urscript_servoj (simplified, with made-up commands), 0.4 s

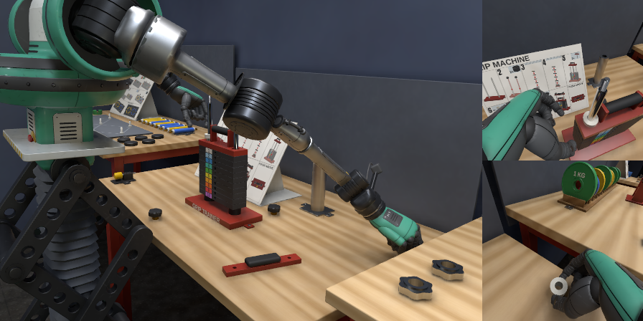R joints 61 26 -102 25 40 -32 131, 645 -438 25, 45 11 -89, 26 -97 1, 14, tips 15 26 125, 15 67 125, 6 44 67, -10 40 60, -21 40 54. L joints 60 81 -74 123 72 -37 58, 432 194 262, -9 -52 -85, -99 0 10, 29, tips 15 -16 124, 15 -78 126, 6 -44 74, -10 -40 66, -21 -39 60. Torso joints 346. Base. Camera -227 -940 483, 57 78 -25, 81 -59 2
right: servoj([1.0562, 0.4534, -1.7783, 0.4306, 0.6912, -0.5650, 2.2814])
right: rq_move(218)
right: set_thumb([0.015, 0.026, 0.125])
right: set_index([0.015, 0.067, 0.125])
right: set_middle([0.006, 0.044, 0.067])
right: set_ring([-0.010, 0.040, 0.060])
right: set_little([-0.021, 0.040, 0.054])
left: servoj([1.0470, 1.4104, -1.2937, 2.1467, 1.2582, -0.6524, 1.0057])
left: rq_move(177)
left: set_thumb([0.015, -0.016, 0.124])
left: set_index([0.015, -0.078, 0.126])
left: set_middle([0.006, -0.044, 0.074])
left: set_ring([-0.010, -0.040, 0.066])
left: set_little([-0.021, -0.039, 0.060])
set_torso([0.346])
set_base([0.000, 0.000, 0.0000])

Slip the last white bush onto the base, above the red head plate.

right: servoj([1.2336, 0.7294, -1.8758, 0.9833, 0.5925, -0.7580, 2.4173])
right: rq_move(255)
right: set_thumb([0.016, 0.034, 0.122])
right: set_index([0.016, 0.059, 0.123])
right: set_middle([0.006, 0.045, 0.065])
right: set_ring([-0.010, 0.041, 0.058])
right: set_little([-0.022, 0.041, 0.053])
left: servoj([1.0474, 1.4126, -1.2932, 2.1487, 1.2593, -0.6523, 1.0054])
left: set_thumb([0.015, -0.017, 0.124])
left: set_middle([0.007, -0.044, 0.074])
left: set_ring([-0.010, -0.040, 0.065])
